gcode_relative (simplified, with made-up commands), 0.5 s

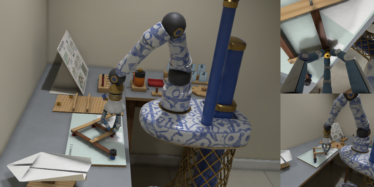R 358 126 58, 1 -1 -100, -100 -2 -1, 14, tips 0 -15 147, 13 9 147, -13 7 146. Base. Camera 420 1538 862, -11 -91 -40, -99 7 10

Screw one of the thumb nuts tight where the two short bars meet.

G91 G1 X0.0 Y0.0 Z0.0 A0.0 B0.0 C0.0 S23.1
M100 (thumb) 0.0 -9.3 2.3
M100 (index) 8.5 5.6 2.8
M100 (middle) -9.1 5.2 2.9
